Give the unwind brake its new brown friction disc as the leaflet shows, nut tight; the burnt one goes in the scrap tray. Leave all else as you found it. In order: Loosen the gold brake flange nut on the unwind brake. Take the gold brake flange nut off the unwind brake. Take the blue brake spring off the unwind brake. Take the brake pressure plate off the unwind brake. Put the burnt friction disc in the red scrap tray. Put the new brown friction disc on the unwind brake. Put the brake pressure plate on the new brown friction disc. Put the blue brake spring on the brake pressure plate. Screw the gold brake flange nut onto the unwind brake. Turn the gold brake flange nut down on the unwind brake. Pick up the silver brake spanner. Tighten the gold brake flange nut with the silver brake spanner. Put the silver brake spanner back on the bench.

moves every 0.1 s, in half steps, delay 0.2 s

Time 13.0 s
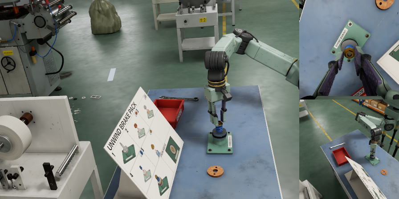C526 R546677547500600500401500483027e586627626

R502500501500616500500e502498501
R503500499500616500500e499504502
R501500498500616500500e503492499
R501500498500616500500e498502499
R500500500502614501500e500500500
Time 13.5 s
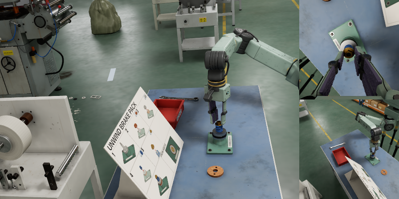C526 R546677546500600500446500584027e586627626

R501500498500616500500e496506498
R499500497500618500500e501496498
R498500499500618500500e498502499
R500500500500616500500e503494499
R500500500500604500500e498504499
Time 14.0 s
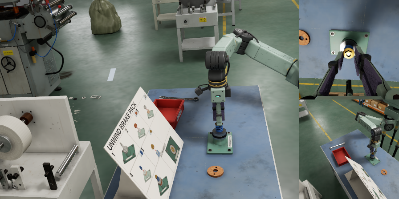C526 R546677546500600500535500594027e586627626

R500500500500588500500
R498500499500552500500e501494498
R500500500500522500500
hold
R500500500500500500485
